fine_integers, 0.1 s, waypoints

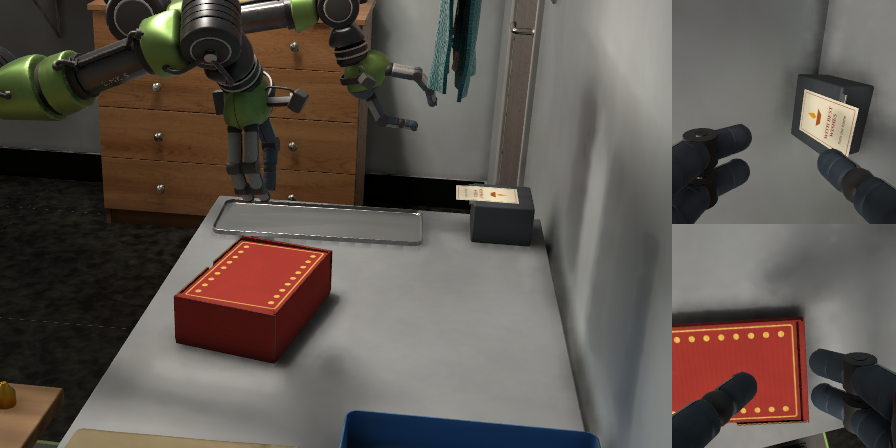R 522 -194 1035, 17 -3 -98, -16 -99 0, 31, tips 0 -25 146, 12 24 147, -12 23 147. L 707 284 1019, 85 3 -53, -53 -2 -85, 40, tips 0 29 145, 12 -28 147, -12 -28 147. Camera 769 -1384 1486, -11 92 -38, 99 14 3
52169,-19369,103471,31067,-2543,2750,3133,0,-2497,14560,1152,2353,14662,-1152,2340,14660,70668,28364,101927,-16320,15770,-8712,3956,0,2896,14547,1152,-2765,14658,-1151,-2775,14663

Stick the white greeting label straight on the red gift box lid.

52143,-19395,99096,31056,-2450,2775,3146,0,-2479,14579,1151,2389,14671,-1152,2376,14669,70628,28396,97568,-16324,15768,-8714,4001,0,2923,14552,1152,-2771,14666,-1151,-2827,14710
